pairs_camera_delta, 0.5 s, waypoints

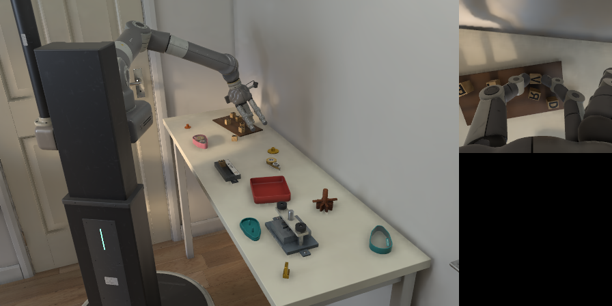R 88 -151 1952, 35 82 46, 34 34 -87, 21, tips 0 -23 177, 30 125 157, 0 21 179, -30 125 157. Base. Camera 749, -5 -90 -43

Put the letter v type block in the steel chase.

position x=-13 y=-32 z=-61 rotation rx=-0.3 ry=-8.0 rz=-3.9 grip=-17 thumb thumb_x=+0 thumb_y=+10 thumb_z=-4 index index_x=+0 index_y=-11 index_z=+9 middle middle_x=+0 middle_y=-16 middle_z=-7 ring ring_x=+0 ring_y=-11 ring_z=+9 | base forward=+0 left=+0 turn_left=+0.0
